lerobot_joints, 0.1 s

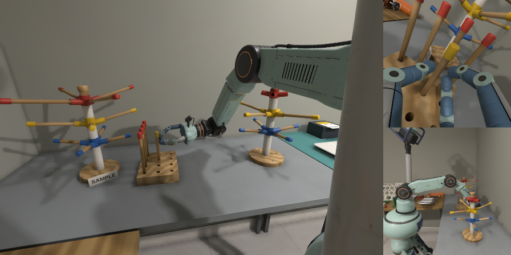R joints -9 68 68 86 83 -53, 539 345 122, -15 98 -12, 99 15 0, 15, tips 0 -28 147, 8 5 146, -9 4 147. Torso joints 285. Base. Camera -135 334 401, 93 -16 -33, -18 -98 -2
{"j1.pos": -9.0, "j2.pos": 68.4, "j3.pos": 68.1, "j4.pos": 85.5, "j5.pos": 83.4, "j6.pos": -53.3, "grip.pos": 11, "thumb_x.pos": 0.0, "thumb_y.pos": -28.1, "thumb_z.pos": 147.0, "index_x.pos": 8.2, "index_y.pos": 5.0, "index_z.pos": 146.4, "middle_x.pos": -8.6, "middle_y.pos": 4.1, "middle_z.pos": 146.9, "t1.pos": 285.1, "forward.pos": 0.0, "left.pos": 0.0, "turn_left.pos": 0.0}

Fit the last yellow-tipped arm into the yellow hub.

{"j1.pos": -10.1, "j2.pos": 68.6, "j3.pos": 67.9, "j4.pos": 86.4, "j5.pos": 82.6, "j6.pos": -53.2, "grip.pos": 11, "thumb_x.pos": 0.0, "thumb_y.pos": -28.1, "thumb_z.pos": 147.0, "index_x.pos": 7.4, "index_y.pos": 5.5, "index_z.pos": 147.1, "middle_x.pos": -8.2, "middle_y.pos": 4.7, "middle_z.pos": 146.8, "t1.pos": 285.1, "forward.pos": -0.2, "left.pos": 0.1, "turn_left.pos": 0.0}
